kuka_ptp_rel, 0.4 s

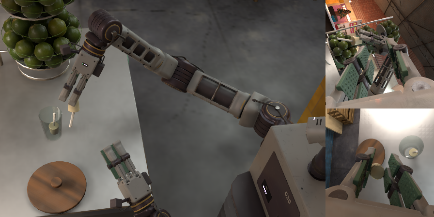R joints 88 41 -37 73 -103 103 -134, 703 -324 249, 47 36 -80, -21 -84 -50, 28. L joints 59 26 -57 107 -52 -6 -150, 599 -131 226, 42 -79 45, -14 43 89, 36. Torso joints 492. Camera 683 498 1190, -20 -61 -77, -98 18 11

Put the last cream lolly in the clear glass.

R: PTP_REL {A1 10.87, A2 -9.48, A3 -11.82, A4 -20.73, A5 -10.73, A6 4.44, A7 -10.41}
R: GRIP(16.7)
L: PTP_REL {A1 -0.36, A2 3.55, A3 -2.46, A4 5.62, A5 0.88, A6 -3.88, A7 -0.34}
